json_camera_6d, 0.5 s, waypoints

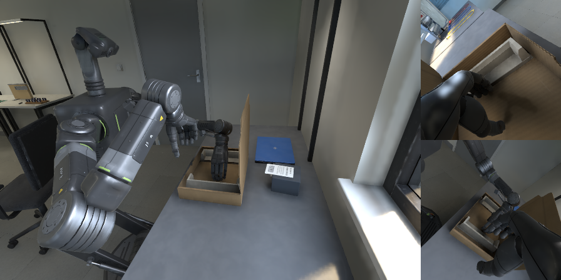R -97 23 655, 7 89 45, 16 -46 88, 63, tips 15 8 125, 21 86 125, 4 86 126, -13 85 121, -28 88 109. L 33 160 976, 7 89 45, 24 -45 86, 62, tips 15 -8 124, 21 -85 125, 4 -85 125, -12 -86 122, -27 -88 110. Base. Camera 611, -7 -89 -45
{"right": {"position": [-0.097, 0.023, 0.655], "rotation": [-0.985, -0.006, 0.172, 0.156, -0.458, 0.875], "gripper": 0.063, "thumb": [0.015, 0.008, 0.125], "index": [0.021, 0.086, 0.125], "middle": [0.004, 0.086, 0.126], "ring": [-0.013, 0.085, 0.121], "little": [-0.028, 0.088, 0.109]}, "left": {"position": [0.033, 0.160, 0.976], "rotation": [-0.967, -0.052, 0.248, 0.245, -0.447, 0.860], "gripper": 0.062, "thumb": [0.015, -0.008, 0.124], "index": [0.021, -0.085, 0.125], "middle": [0.004, -0.085, 0.125], "ring": [-0.012, -0.086, 0.122], "little": [-0.027, -0.088, 0.110]}, "base": [0.000, 0.000, 0.000]}

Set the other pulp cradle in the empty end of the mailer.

{"right": {"position": [-0.097, 0.022, 0.655], "rotation": [-0.985, -0.006, 0.173, 0.156, -0.458, 0.875], "gripper": 0.063, "thumb": [0.015, 0.008, 0.125], "index": [0.021, 0.086, 0.125], "middle": [0.004, 0.086, 0.126], "ring": [-0.013, 0.086, 0.121], "little": [-0.027, 0.088, 0.109]}, "left": {"position": [0.027, 0.183, 0.947], "rotation": [-0.967, -0.051, 0.248, 0.244, -0.449, 0.859], "gripper": 0.062, "thumb": [0.015, -0.008, 0.124], "index": [0.021, -0.085, 0.125], "middle": [0.004, -0.085, 0.125], "ring": [-0.012, -0.086, 0.122], "little": [-0.027, -0.088, 0.110]}, "base": [0.000, 0.000, 0.000]}
